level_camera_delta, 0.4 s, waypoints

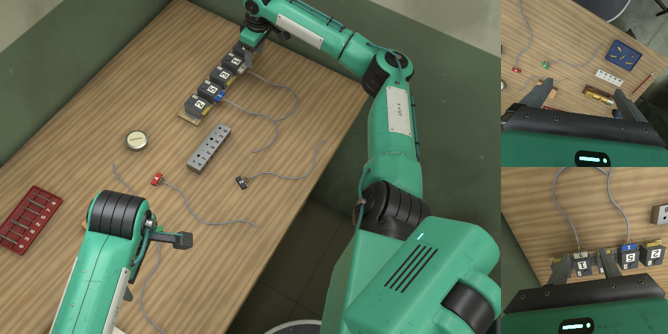R 74 1053 979, -1 100 -1, -51 -1 -86, 52. L -151 869 291, 0 100 0, -27 0 -96, 110. Base. Camera 1184, 5 86 50, 100 -6 0

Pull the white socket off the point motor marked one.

R481537536501500500500 L499500499
